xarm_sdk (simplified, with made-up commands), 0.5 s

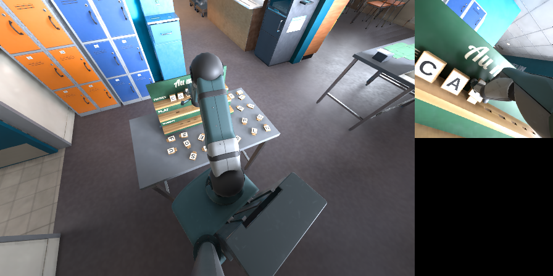R 684 -258 177, 51 -15 -85, 74 -43 52, 0, tips 53 61 109, 21 42 63, 4 50 119. Base. Head -38 58. Camera -6 130 828, 42 -33 -84, -62 -79 0
arm.set_servo_cartesian([684.2, -257.8, 177.0, 148.6, -6.1, 63.5])
arm.set_gripper_position(0)
arm.move_thumb(53.2, 61.3, 109.5)
arm.move_index(20.8, 41.7, 63.3)
arm.move_middle(4.4, 50.1, 118.6)
base.move(0.0, 0.0, 0.0)
head.move(-38.1, 57.6)

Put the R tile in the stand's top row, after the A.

arm.set_servo_cartesian([682.9, -256.4, 173.3, 143.3, -4.5, 65.0])
arm.move_thumb(48.5, 63.2, 109.9)
arm.move_index(20.1, 41.7, 63.4)
arm.move_middle(4.7, 49.8, 118.2)
head.move(-38.2, 57.6)
